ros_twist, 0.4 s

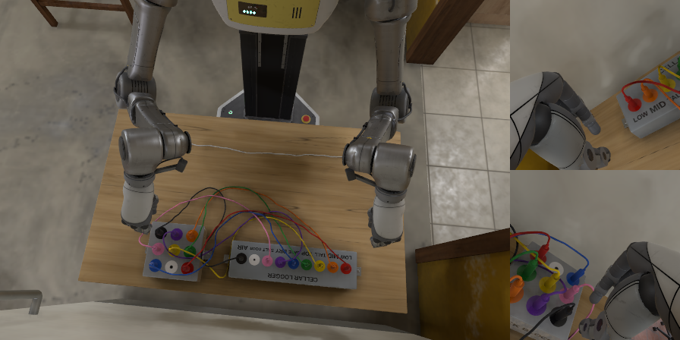R 616 -256 168, 3 -9 -100, 99 -10 4, 11, tips 15 31 135, 17 70 135, 7 46 80, -11 44 71. L 590 304 149, 2 10 -100, -99 -12 -3, 8, tips 16 -33 134, 16 -69 135, 7 -46 79, -11 -44 71. Base. Camera 748 27 1045, -31 -4 -95, -10 99 -1

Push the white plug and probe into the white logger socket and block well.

right_twist: {linear: {x: -0.183, y: -0.105, z: -0.055}, angular: {x: -0.65, y: 0.04, z: 0.09}}
right_gripper: {position: 0.011}
right_thumb: {thumb_x: 0.000, thumb_y: 0.000, thumb_z: 0.000}
right_index: {index_x: 0.000, index_y: 0.000, index_z: 0.000}
right_middle: {middle_x: 0.000, middle_y: 0.000, middle_z: 0.000}
right_ring: {ring_x: 0.000, ring_y: 0.000, ring_z: 0.000}
left_twist: {linear: {x: -0.163, y: 0.018, z: -0.038}, angular: {x: 0.61, y: 0.05, z: -0.06}}
left_gripper: {position: 0.008}
left_thumb: {thumb_x: 0.000, thumb_y: 0.000, thumb_z: 0.000}
left_index: {index_x: 0.000, index_y: 0.000, index_z: 0.000}
left_middle: {middle_x: -0.002, middle_y: -0.003, middle_z: 0.002}
left_ring: {ring_x: 0.000, ring_y: 0.000, ring_z: 0.000}
cmd_vel: {linear: {x: 0.000, y: 0.000}, angular: {z: 0.000}}
